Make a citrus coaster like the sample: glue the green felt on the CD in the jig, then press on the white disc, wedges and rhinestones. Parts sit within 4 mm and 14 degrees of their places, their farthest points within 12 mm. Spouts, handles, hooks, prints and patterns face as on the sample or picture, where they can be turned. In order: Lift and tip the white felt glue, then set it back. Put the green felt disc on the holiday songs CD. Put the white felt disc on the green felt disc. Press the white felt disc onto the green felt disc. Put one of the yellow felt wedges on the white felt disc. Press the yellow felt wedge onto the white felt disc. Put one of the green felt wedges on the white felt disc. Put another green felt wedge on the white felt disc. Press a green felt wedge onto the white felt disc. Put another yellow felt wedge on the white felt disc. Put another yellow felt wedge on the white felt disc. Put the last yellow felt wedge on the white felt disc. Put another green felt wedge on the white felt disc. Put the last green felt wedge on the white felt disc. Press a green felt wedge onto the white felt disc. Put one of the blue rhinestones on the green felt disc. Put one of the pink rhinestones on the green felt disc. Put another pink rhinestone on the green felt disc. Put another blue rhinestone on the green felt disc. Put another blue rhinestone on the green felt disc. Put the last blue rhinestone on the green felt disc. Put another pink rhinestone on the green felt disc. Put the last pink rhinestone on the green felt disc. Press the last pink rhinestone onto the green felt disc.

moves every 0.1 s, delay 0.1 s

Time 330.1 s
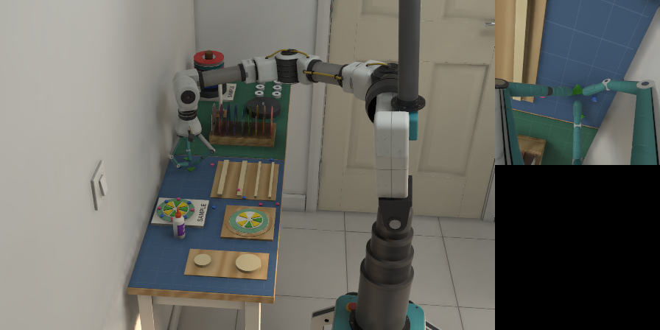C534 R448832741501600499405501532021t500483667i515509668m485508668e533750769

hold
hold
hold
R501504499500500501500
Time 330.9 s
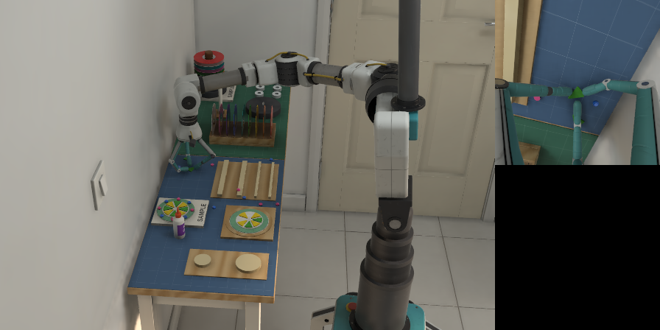C534 R448837742500600499405500530021t500483667i515509668m485508668e533752769

hold
R500499499
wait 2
Rt500502501i497498500m503499500
Rt500505501i495497500m505497500
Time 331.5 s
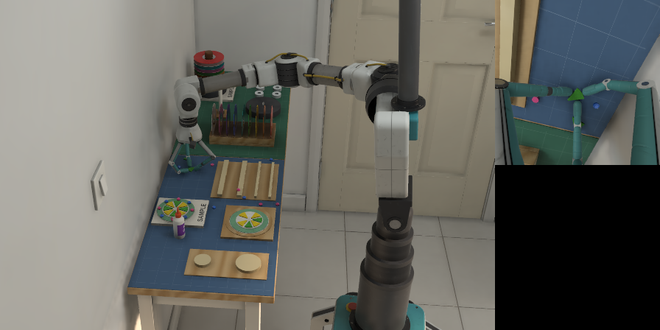C534 R448838742500600499405500530021t500483667i514508668m485508668e533752769

Rt500505500
Rt500502499i497498499m503498499
R501500499t500503497i495497496m505497496
Rt500504498i494497497m506497497
hold
Rt500504499i494497497m507497497
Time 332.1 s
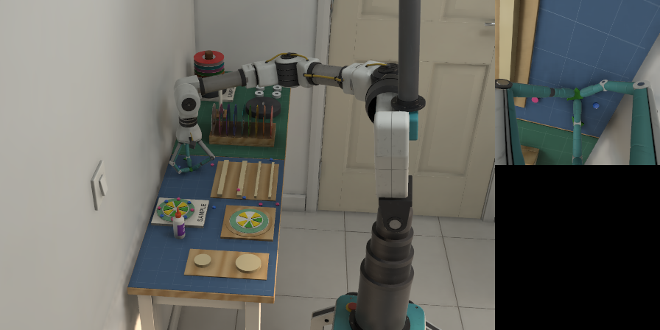C534 R448837742500600499405500530012t500488666i511506667m489506668e533752769

Rt500505498i493496496m507496496
Ri492495495m508495495
R501498499t500506497i491495495m509495495
R501491499
R502483497500501500500t500507496i490494494m510494494
R507474487500504501500t500508496i489494494m511493494
R515473475500508500500t500508495i488493493m512493493
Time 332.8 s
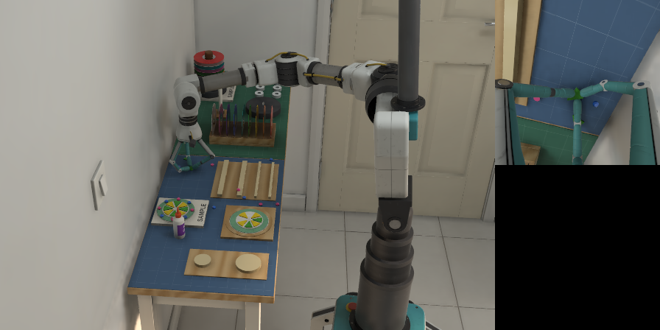C534 R448835742500600499405500530012t500488666i511506667m489506668e533751769

R523480462501513500500t500509495
R527489453500516500500i487492492m513492492
R530497448500517500500
R531499448500517499500
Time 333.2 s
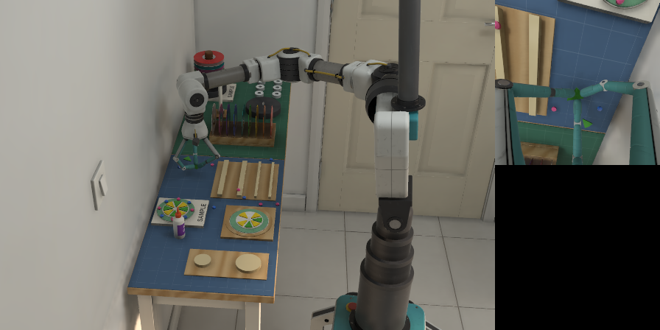C534 R455828730499600500410499544012t500488666i511506667m489506668e534749771

R531499447500517499500e495502494
R531499447500518499500
R531499447500518500500
R531499448499518500500
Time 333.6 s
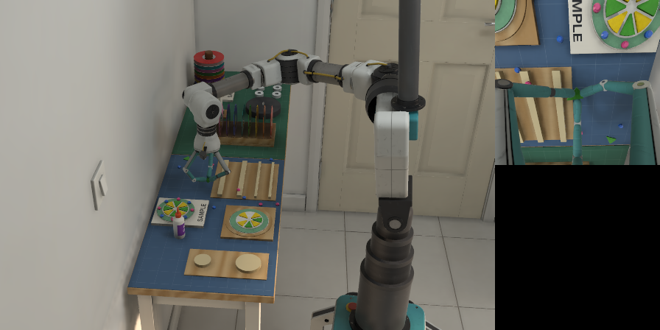C534 R466828711499600500422499562012t500488666i511506667m489506668e533750769

R531499447499517500500
R531499448499518499500
R531500447500518499500
R530500448500518499500
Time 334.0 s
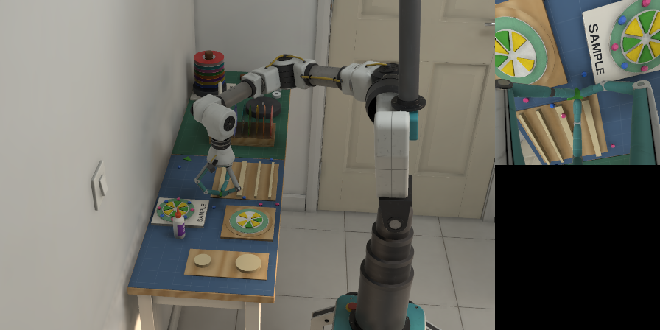C534 R477828691499600500437500578012t500488666i511506667m489506668e529752764

R529499451500516500500
R525499457500514500500
R518503470500510500500
R511506482500506500500
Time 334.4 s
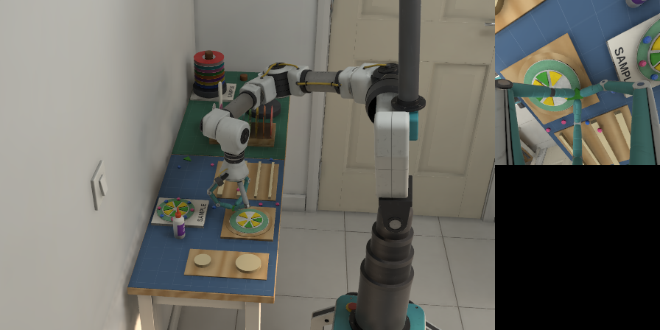C534 R487828674500600500455500589012t500488666i511506667m489506668e523755755

R505506492
hold
hold
hold
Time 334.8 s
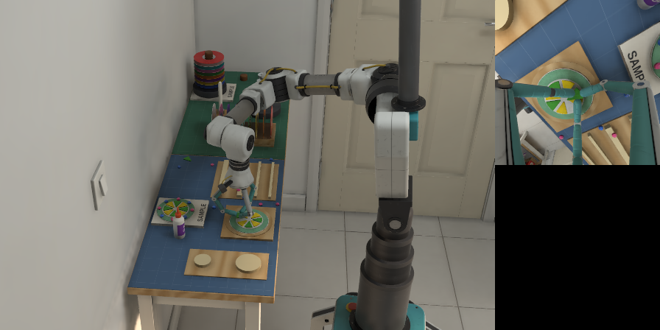C534 R489830669500600500460500592012t500488666i511506667m489506668e521757752

R501502500
R501506501500501500500
R501507500
R501506500
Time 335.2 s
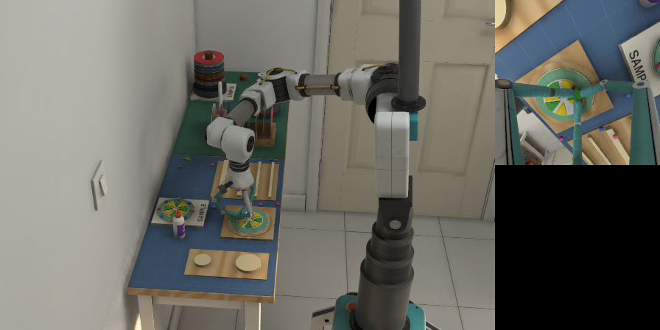C534 R490832669500600500460500592012t500488666i511506667m489506668e522758752

Ri487493493
R501501499
hold
hold
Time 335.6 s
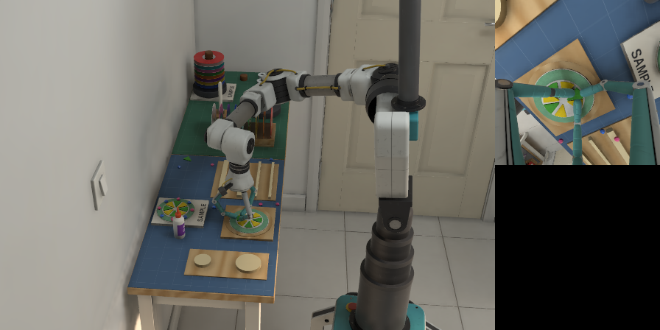C534 R490833670500600500460500592012t500488666i511506668m489506668e522758752

Rt500507496i490495494m510494494
Rt500502499i496498499m503498499
Rt500499500i501500500m499500500
Rt500498500i501501500m499501500
Ri502501500m498501500
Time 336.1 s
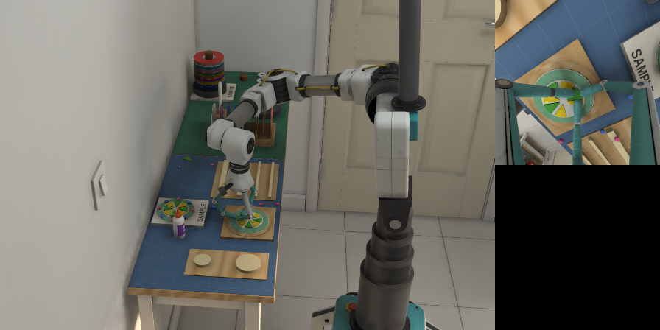C534 R490833669500600500460500592012t500488666i511506668m489506668e522759752

hold
hold
R503497499500500498500
R505495498500500496500
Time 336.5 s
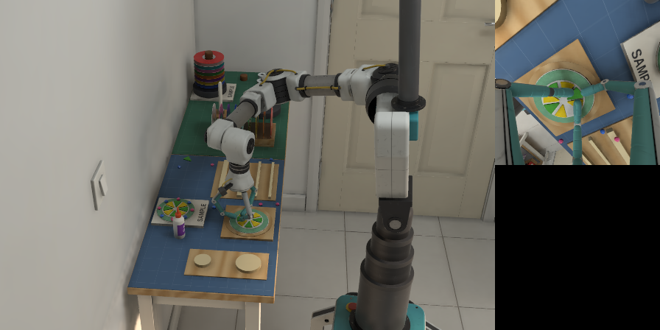C534 R490833669500600500460500592016t500486666i512507668m487507668e522759752

R508495497499500494500
R510497497499500492500t500500501
R509502498
R505505498500500497500t500499501
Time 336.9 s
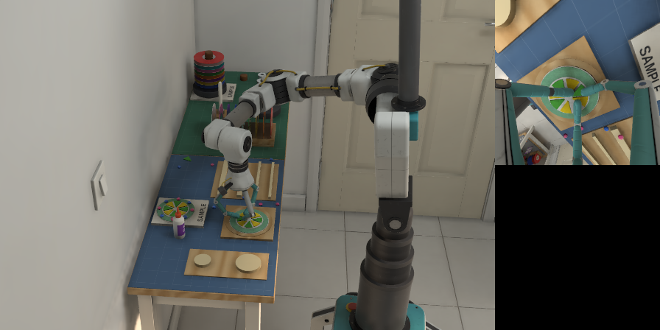C534 R493832669508600499461504592016t500486667i512507668m487507668e522759751

hold
Ri501501500
R501497499
R501493499
R501492499
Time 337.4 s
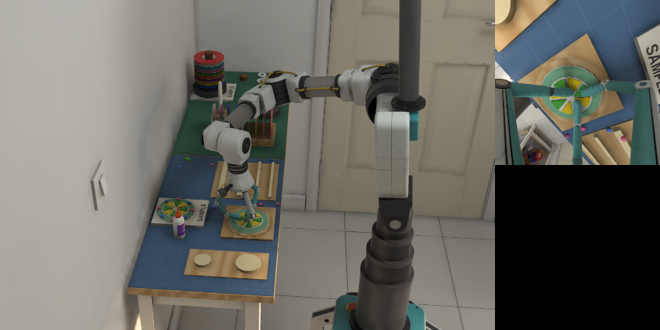C534 R494833669509600499461505592016t500485667i512507667m487507668e522760751

hold
hold
hold
R498493503500503500500t500498500i502501500m498501500
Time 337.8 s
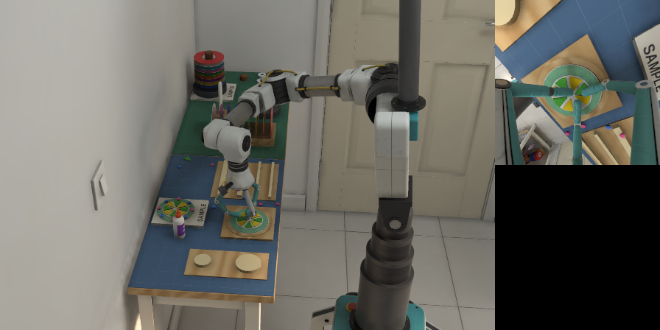C534 R494831669509600499461505592017t500485668i513508667m487507668e522759751

R494488510501508500500
R486489525502521500500t500498500
R478494540503533501500
R473498550504541501500
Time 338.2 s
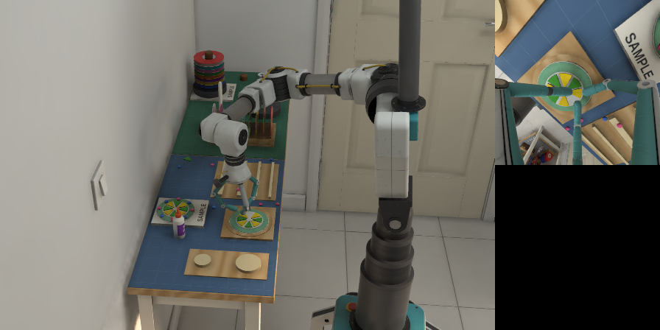C534 R490828674509600499476503597021t500483668i515509667m485508668e523757754

R471499553504543501500
R471499552504543501500
R471499552504543502500
R472499552504544502500
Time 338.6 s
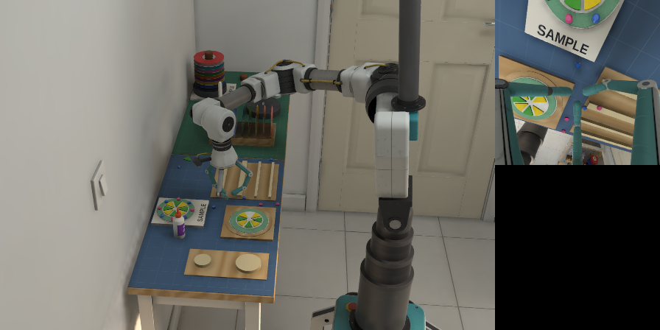C534 R480828694508600499530499595022t500483668i515509667m485508668e529756763

R472499552503544502500
R472500552503544502500
R472499552503543502500
R472499552503543502500
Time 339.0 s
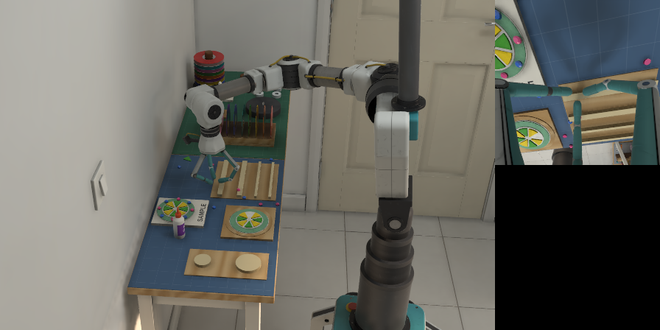C534 R469828714505600499576497564022t500483668i515509667m485508668e535755769

R472499553503543502500
R471499552502544502500
R471499552502544502500
R472499552502544502500
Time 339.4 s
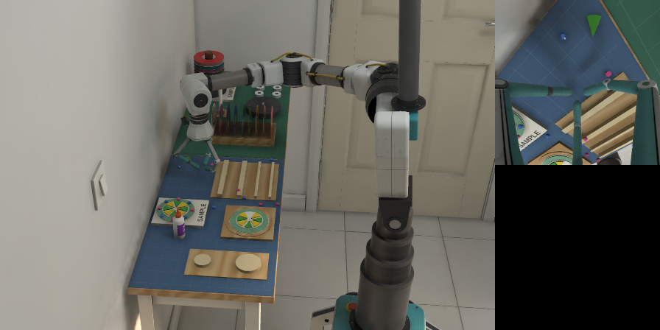C534 R458829734503600499599497514022t500483668i515509667m485508668e537754772

R472499551502543502500
R474500548502540502500
R477502542501535502500
R485507528501524502500
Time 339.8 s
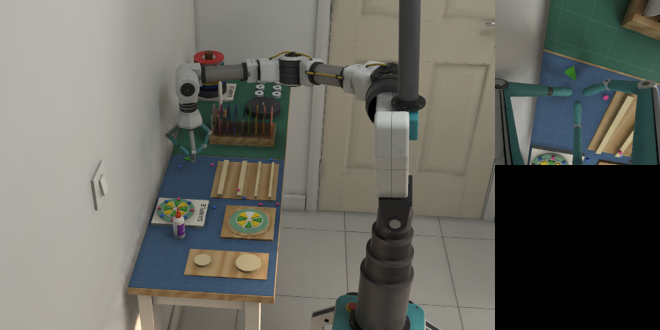C534 R448829753502600499592498461022t500483668i515509667m485508668e535753771

R493510514501513501500
R499508504
R500503500
hold
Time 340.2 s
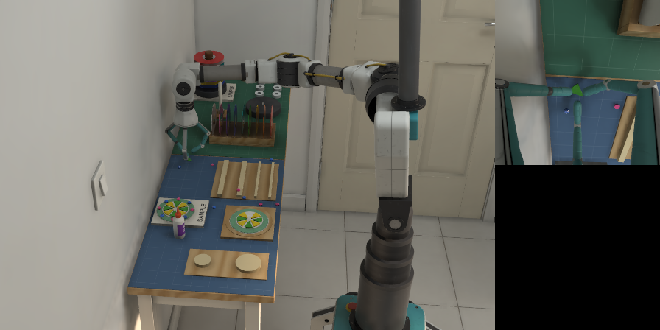C534 R445832758500600500584500446021t500483668i515509667m485508668e534753769

hold
hold
R500501499500503500500
R499503499500507500500
R499506499500510499500
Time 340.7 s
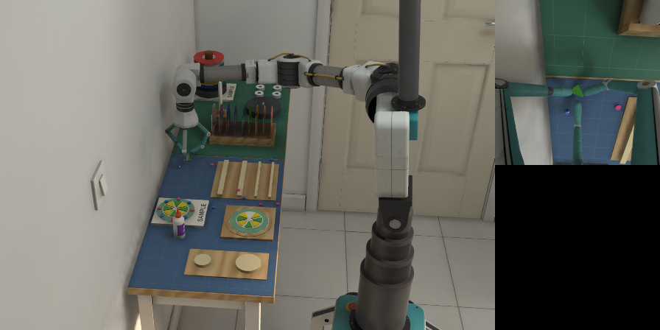C534 R445833758500600500583500445021t500483668i515509667m485508668e534754769

R500508498500510499500
R500510498500507500500
R501510498
R501506499
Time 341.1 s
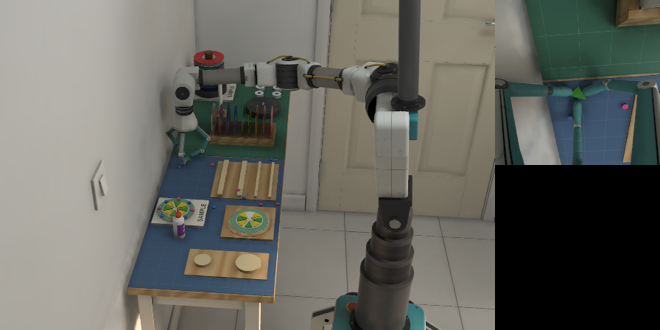C534 R444837758500600500577500436022t500483668i515509667m485508668e533755768

hold
hold
Rt500505500i496498500m505497500
hold
Ri496498501
